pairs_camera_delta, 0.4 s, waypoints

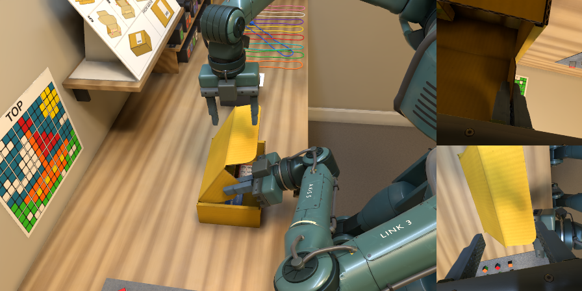R 35 -57 770, 13 72 68, 98 0 -19, 72. L 26 96 824, -85 26 46, -17 68 -71, 2. Base. Camera 1553, -6 -72 -69

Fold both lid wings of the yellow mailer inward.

R: position x=-7 y=+25 z=+17 rotation rx=+0.0 ry=+0.0 rz=+0.2 | L: position x=+0 y=+0 z=+1 rotation rx=+0.1 ry=+0.3 rz=-0.2 grip=-2 | base forward=+0 left=+0 turn_left=+0.0
